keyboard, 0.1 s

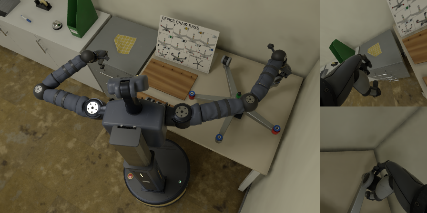R 549 1363 886, -22 97 -9, 94 24 24, 62, tips 15 8 124, 24 85 125, 6 86 125, -10 41 62, -22 39 56. L -491 1308 1022, 0 100 0, -18 0 -98, 28, tips 16 -17 107, 16 -77 107, 6 -43 74, -10 -40 66, -21 -39 60. Base. Camera 2300, -9 88 46, 99 11 0

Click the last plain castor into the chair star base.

R> x1 ring 0 0 1 little 1 0 1
